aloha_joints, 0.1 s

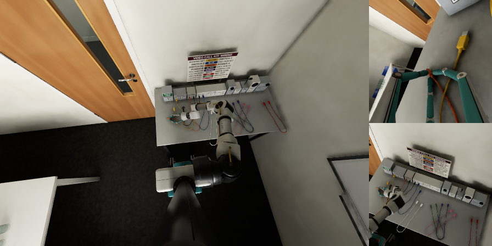R joints 74 19 -135 63 -139 -31 38, 559 70 15, 20 84 -50, -12 -48 -87, 13, tips 0 -13 199, 12 6 199, -12 6 200. Torso joints 484. Base. Camera 34 -14 1203, 36 -4 -93, -13 -99 0
[1.295, 0.333, -2.352, 1.102, -2.426, -0.542, 0.663, 0.08, 0.000, -0.013, 0.199, 0.012, 0.006, 0.199, -0.012, 0.006, 0.200, 0.484, 0.000, 0.000, 0.000]

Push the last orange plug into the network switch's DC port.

[1.287, 0.328, -2.352, 1.089, -2.428, -0.546, 0.665, 0.04, 0.000, -0.010, 0.199, 0.010, 0.005, 0.199, -0.008, 0.005, 0.199, 0.484, 0.000, 0.000, 0.000]
